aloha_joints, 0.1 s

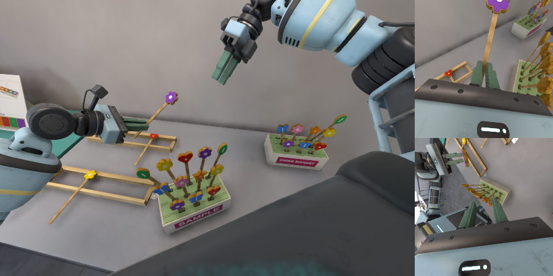R joints 121 46 -93 75 -43 92 8, 488 -221 403, -12 59 -80, 44 -69 -58, 34. L joints 65 28 -44 100 76 -63 -27, 529 25 268, 33 -78 -53, -94 -27 -20, 9. Torso joints 512. Base. Head -21 43. Camera 97 -30 575, 68 -26 -69, -36 -93 0
[1.143, 0.488, -0.772, 1.753, 1.322, -1.108, -0.474, 0.08, 2.107, 0.797, -1.627, 1.313, -0.758, 1.598, 0.138, 0.31, 0.512, 0.000, 0.000, 0.000, -0.370, 0.759]

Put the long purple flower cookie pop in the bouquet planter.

[1.175, 0.426, -0.759, 1.669, 1.389, -1.086, -0.616, 0.08, 2.134, 0.695, -1.612, 1.233, -0.693, 1.574, 0.242, 0.31, 0.512, 0.000, 0.000, 0.000, -0.370, 0.759]
